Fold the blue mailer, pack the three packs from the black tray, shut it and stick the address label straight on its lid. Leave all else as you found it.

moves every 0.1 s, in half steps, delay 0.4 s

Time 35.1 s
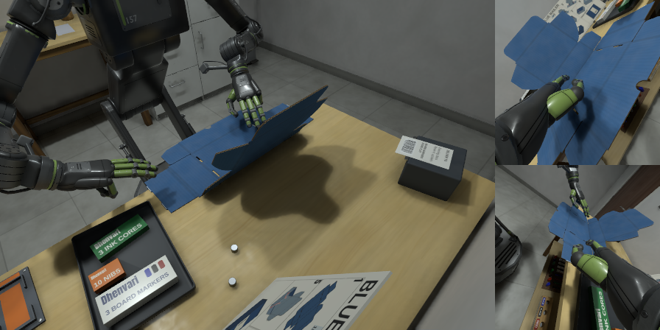C544 R414628360515598509586482549046t551587576i526643597m504653602r482645597l482539554e338592394 L491636440515597482477522595046t552413576i527357597m505347602r483356597l481462554e496606546

R472510537500506496500 L499484486502510502500t507512513i496528522m499537522r504540523l500504520
R446522573500512492500 L497468472506520502500t502532532i494557529m499559524r505549524l495486547
R439538593499514490500 L496462464508528502500t481552544r504543518l491462552
R447552595499514488500 L494464460510534505500t457556536i497534508m500527503r502522504
R455570598501514488500 L496466456510536505500i499515501m500511500r500515501
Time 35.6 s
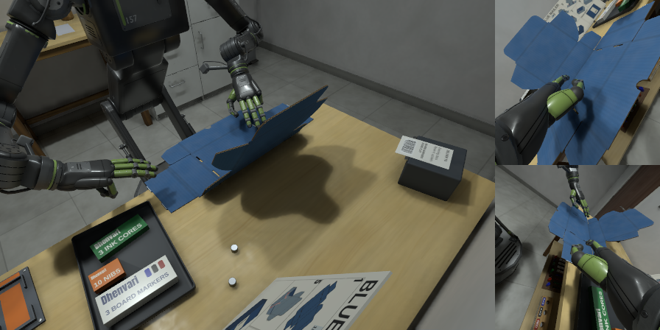C544 R413629363517598509586481547046t551587576i526643597m504653602r482645597l482539554e334592397 L492635439514597482479521596042t553414578i527361602m504353608r483362603l482463558e497606544

R463580600503514488500 L498466452510538505500i500512500m500511500r500513500
R475582601503514488500 L497470448512540505500i500513500m500512500r500513500l499498500
R485582599501512490500 L495474444512542505500t498507500i500505500m500512500r500512500
R511578591500508494500 L495492436512546505500t500501500i500505500m500512500r500506500
